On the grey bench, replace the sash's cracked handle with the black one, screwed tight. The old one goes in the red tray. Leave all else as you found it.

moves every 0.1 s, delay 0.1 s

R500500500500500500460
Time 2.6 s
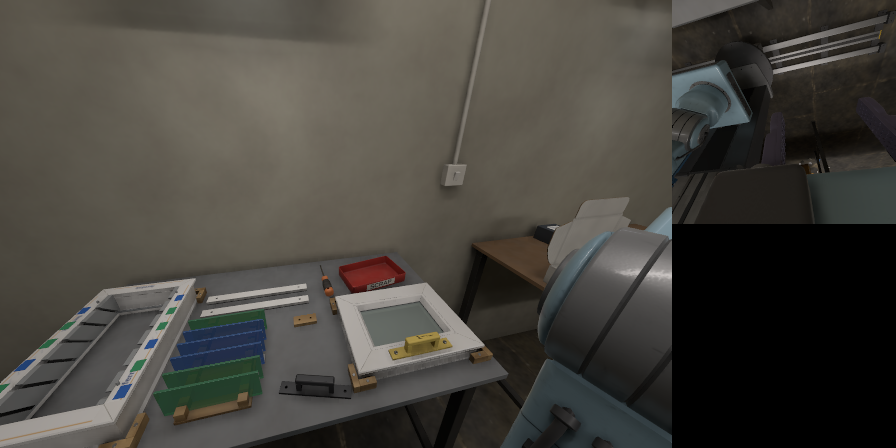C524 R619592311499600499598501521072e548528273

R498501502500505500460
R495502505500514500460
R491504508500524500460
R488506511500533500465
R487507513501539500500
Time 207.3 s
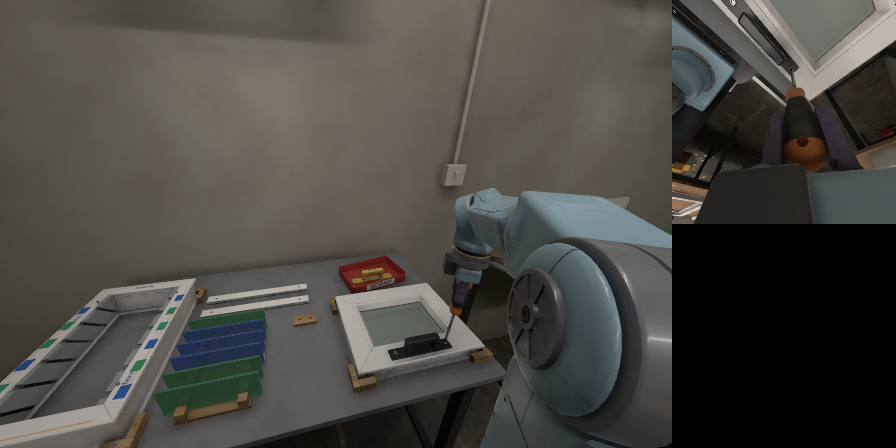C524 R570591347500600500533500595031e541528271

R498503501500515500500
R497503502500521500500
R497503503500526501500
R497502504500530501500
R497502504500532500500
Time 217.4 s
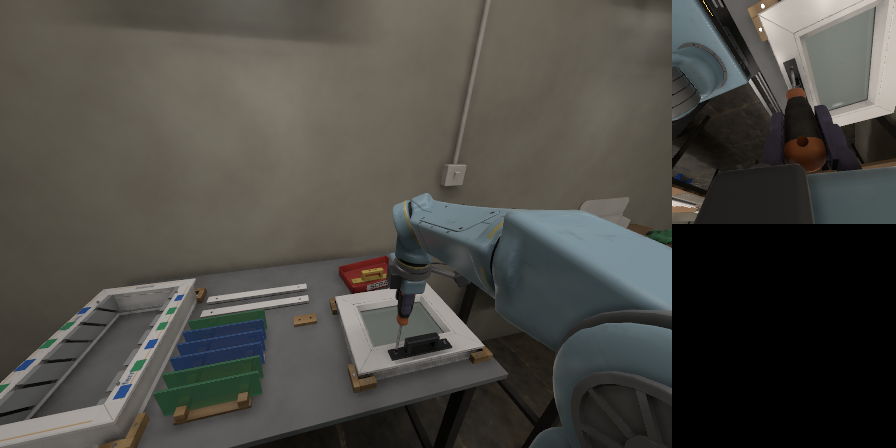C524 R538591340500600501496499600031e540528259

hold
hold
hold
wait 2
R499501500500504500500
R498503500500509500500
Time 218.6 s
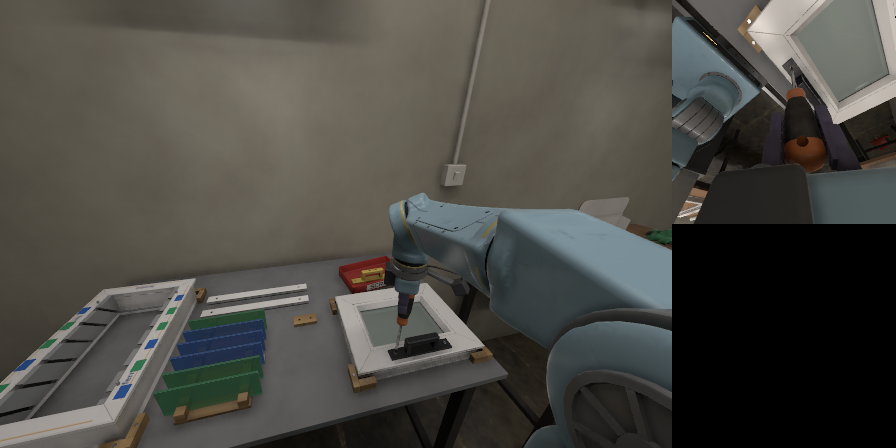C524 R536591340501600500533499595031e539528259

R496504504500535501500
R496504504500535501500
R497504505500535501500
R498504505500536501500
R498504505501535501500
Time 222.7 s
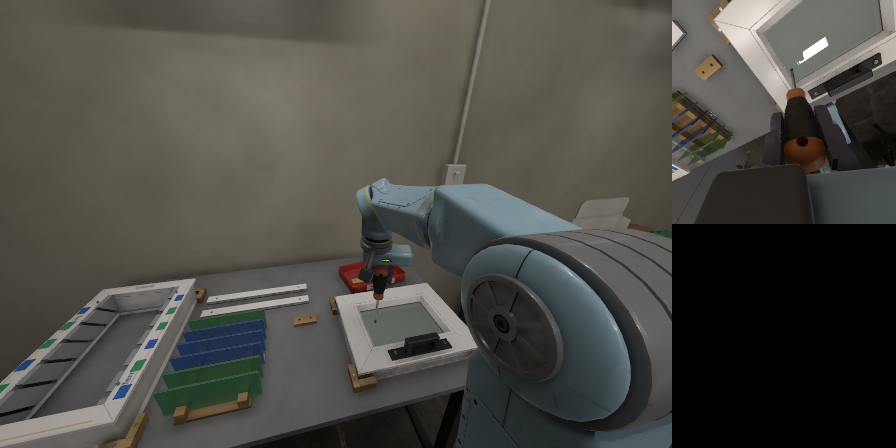C524 R523588364502599511599499487031e537528276

R474501544509494500500
R474501544509494500500
R475503544509494500500
R475503544510494500500
R477503545510494500500
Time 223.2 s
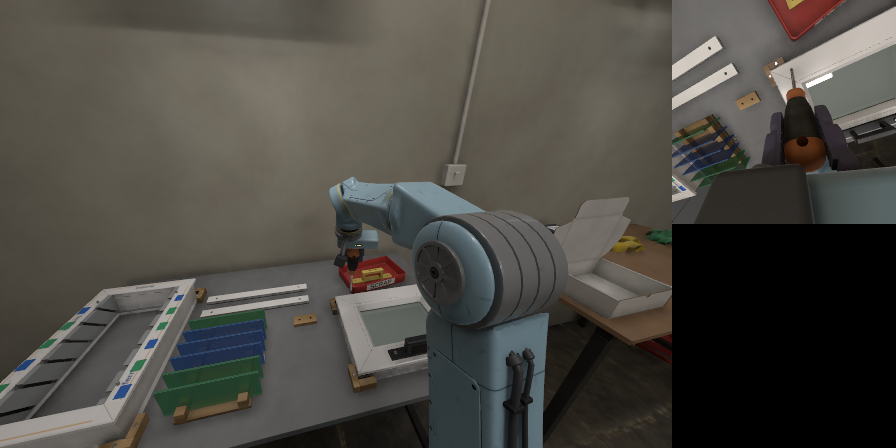C524 R507590391500596530600500500031e534533299

R477502545509494501500
R477503546509494501500
R478504545509494501500
R478504546510494501500
R479505546510494502500
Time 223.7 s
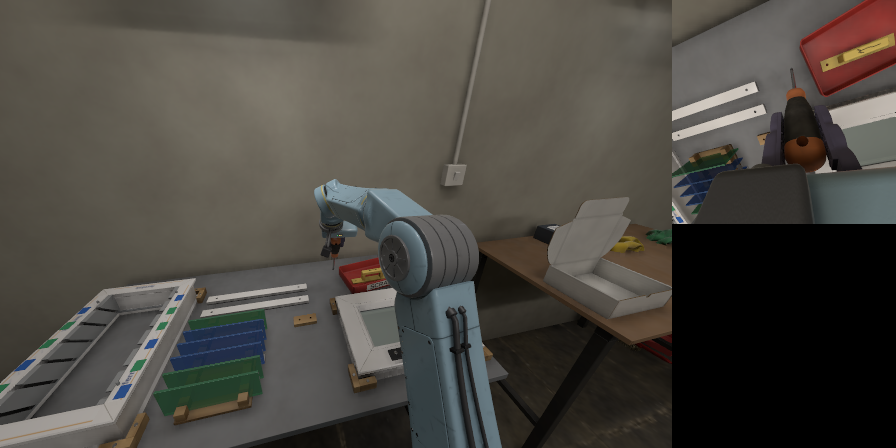C524 R495592415495589545599500511031e528542317

R479506546509494502500
R482508543508495501500
R486514535507496501500
R491521524505497501500
R496525513503499501500
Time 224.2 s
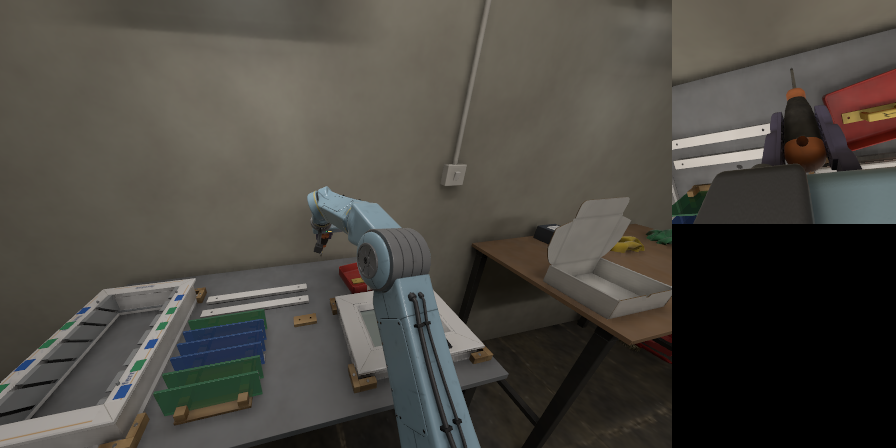C524 R486599436489583555598500520031e524554332

R498525505
R500520501
R501514500
R502510496499500499500
R502509492496500498500
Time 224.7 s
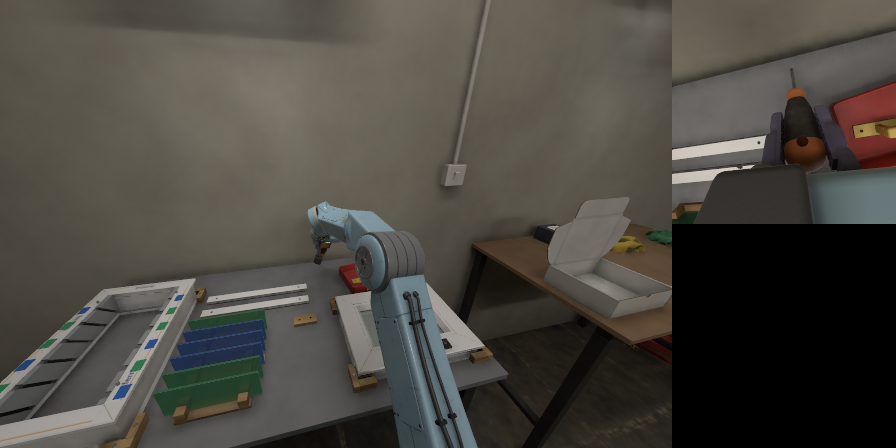C524 R486609437489582555598500520031e524555334

R503511486493500498500e504499500
R505516482490500497500
R506522480487501495500
R505524480486501495500
R504525481486501495500
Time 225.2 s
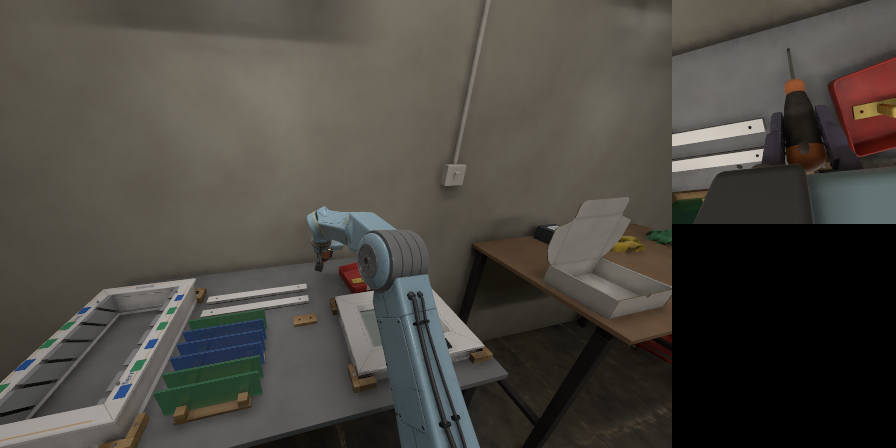C524 R488615429493589545598498520032e525554333

R504525483486501495500
R504526485486501495500
R504526485487500495500
R504526486487500495500
R503526488487501496500
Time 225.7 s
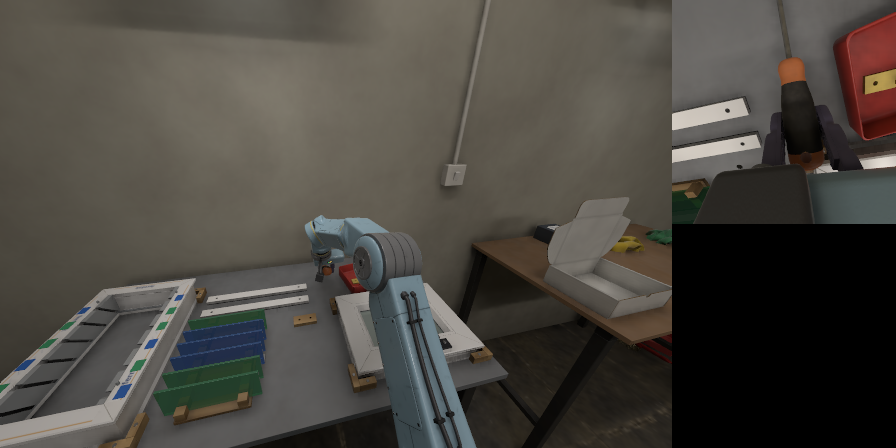C524 R490627420501597526598494520032e523556335

R503527490487501496500
R502527491487500496500
R501523493488500496500
R501520494490500497500
R501514496493500498500
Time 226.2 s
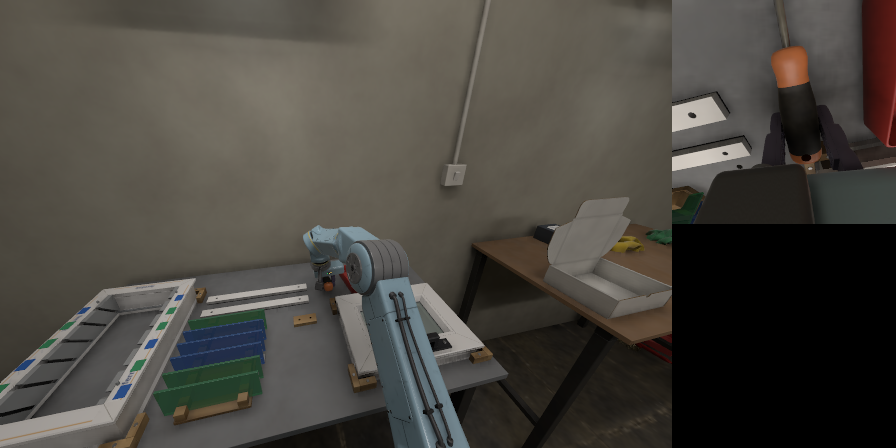C524 R491639416507599508598491520032e520563341

R501510497494500499500
R500505498496500499500
hold
hold
R500500500500500500500
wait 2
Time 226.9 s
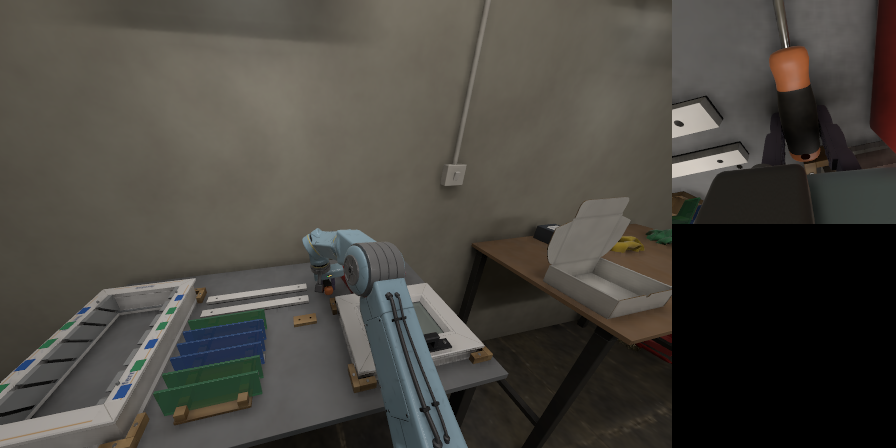C524 R491641415509600504598490520031e519565342

hold
hold
R500500500500500500515
hold
hold
hold
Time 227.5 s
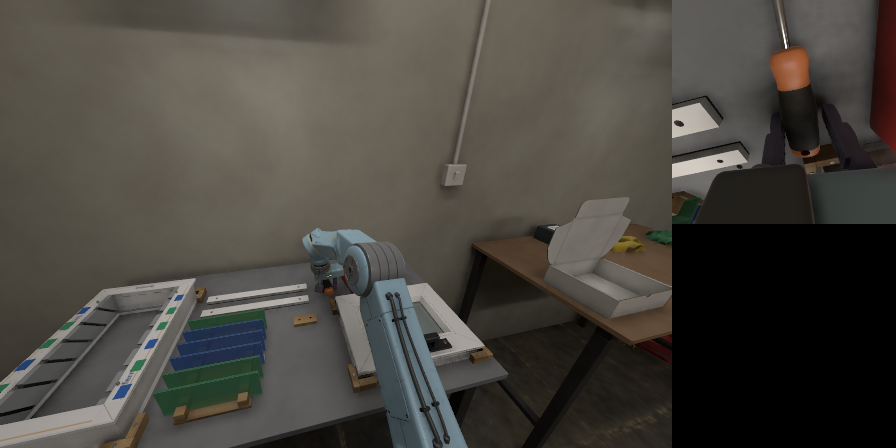C524 R491641415509600504598490520044e519565342

hold
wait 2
R497502499499500500500
R495500498497500500500
R496490498
R499479499
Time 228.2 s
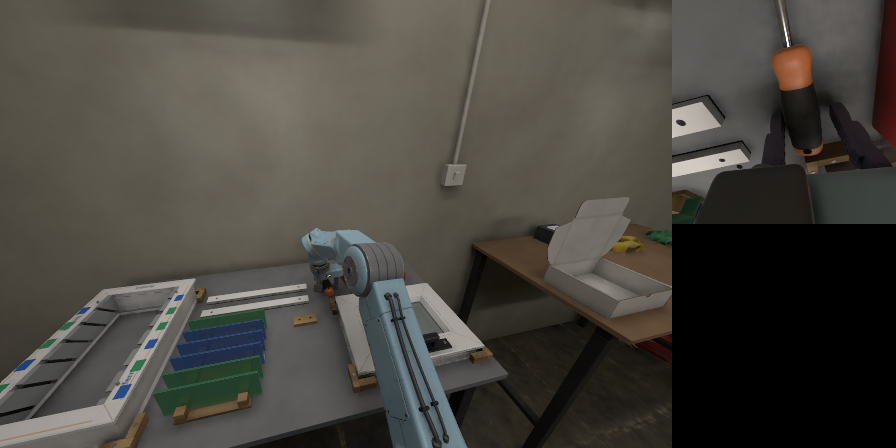C524 R490641415509600502598491520046e518566342

R500468500
R500468500500500501500
R501474500500500503500
R502482500499500504500
R503488498499499504500
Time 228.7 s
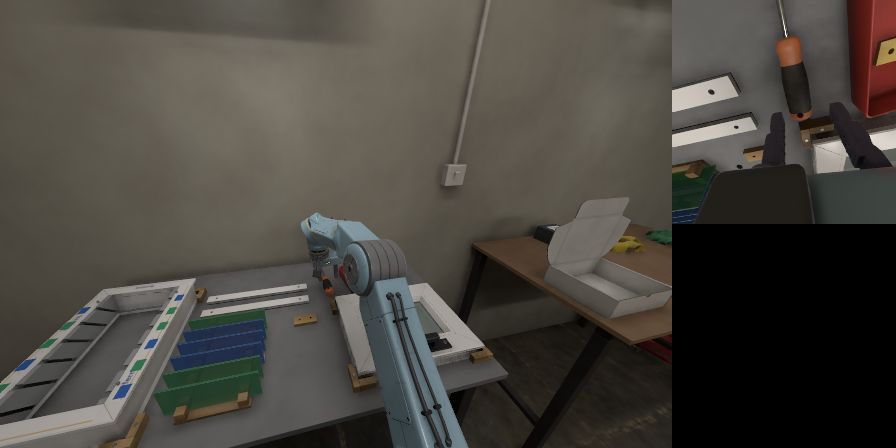C524 R490627415507600502598493520046e519562340

R504487493499499504500
R506480485499500503500
R507474479499500502500
R507473479
R506479483
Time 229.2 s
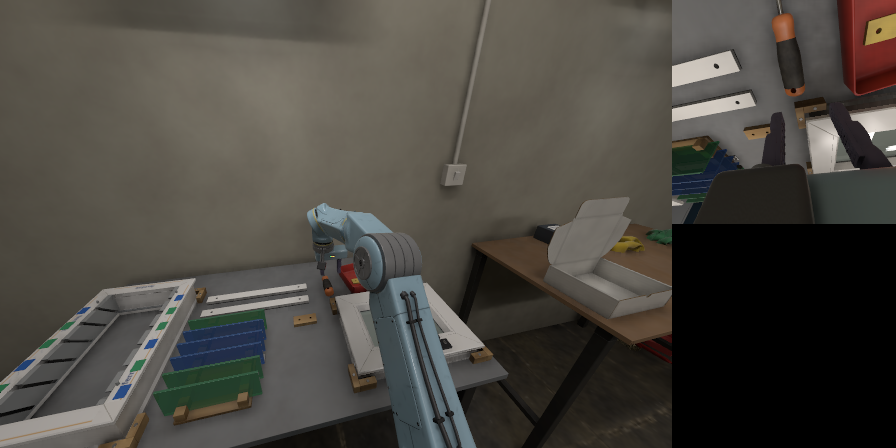C524 R492617409500600500598500521046e524555334

R504485488
R503489491
hold
hold
hold
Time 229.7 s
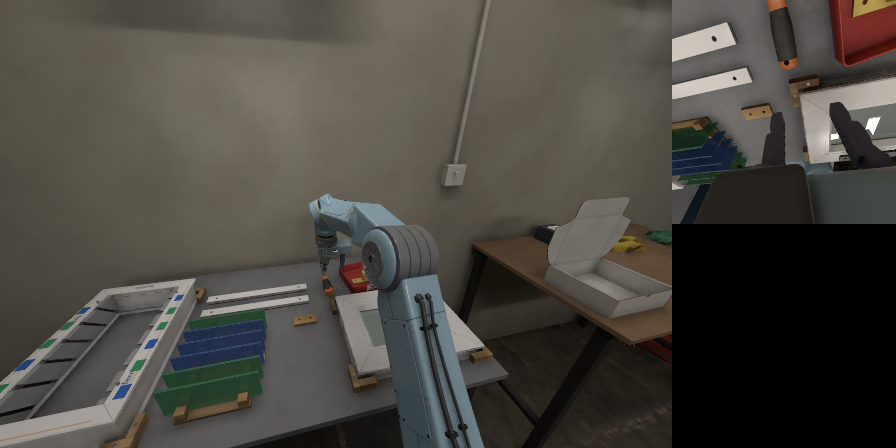C524 R494610403500600500598500521046e526549328

R500500500
hold
hold
hold
hold
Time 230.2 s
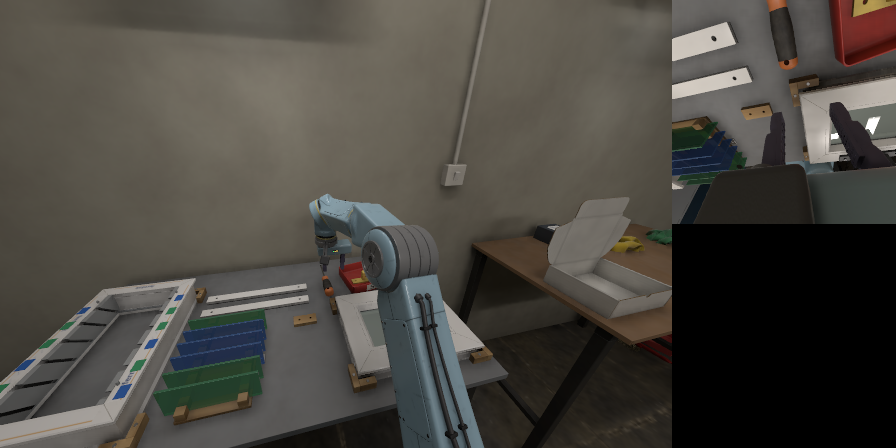C524 R494610403500600500598500521046e526550328

hold
hold
hold
hold
hold
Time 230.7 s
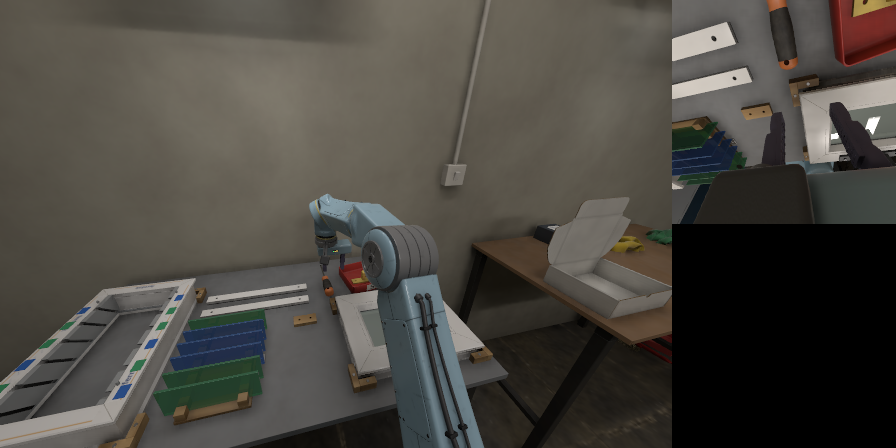C524 R494610403500600500598500521046e526550328

done
